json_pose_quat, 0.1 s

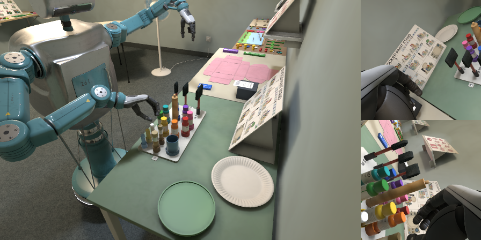R 499 -33 922, 56 13 -81, 35 85 38, 18, tips 15 31 124, 21 63 125, 4 64 125. L 418 485 1103, 0 0 -100, -92 39 0, 45, tips 15 -6 125, 16 -88 126, 6 -43 74. Base. Camera 913 -585 1419, -36 71 -61, 89 45 -1
{"right": {"position": [0.499, -0.033, 0.922], "rotation": [0.271, 0.231, 0.924, 0.140], "gripper": 0.018, "thumb": [0.015, 0.031, 0.124], "index": [0.021, 0.063, 0.125], "middle": [0.004, 0.064, 0.125]}, "left": {"position": [0.418, 0.485, 1.103], "rotation": [0.000, 0.552, -0.834, -0.001], "gripper": 0.045, "thumb": [0.015, -0.006, 0.125], "index": [0.016, -0.088, 0.126], "middle": [0.006, -0.043, 0.074]}, "base": [0.000, 0.000, 0.000]}

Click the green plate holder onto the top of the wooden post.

{"right": {"position": [0.520, -0.079, 0.908], "rotation": [0.252, 0.268, 0.915, 0.168], "gripper": 0.020, "thumb": [0.015, 0.029, 0.125], "index": [0.021, 0.065, 0.126]}, "left": {"position": [0.418, 0.485, 1.104], "rotation": [0.000, 0.553, -0.833, -0.001], "thumb": [0.015, -0.005, 0.124], "index": [0.016, -0.087, 0.126]}}
